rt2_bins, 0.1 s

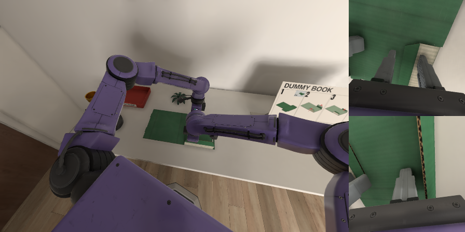R 410 102 15, 22 7 -97, -92 -33 -23, 0. L 513 139 24, -21 -8 -97, 91 33 -23, 43. Base. Head 30 53. Camera 111 36 584, 52 30 -80, 50 -87 0

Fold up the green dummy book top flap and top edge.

0 128 128 128 128 128 128 255 131 129 134 129 125 128 137 128 128 128 128 128
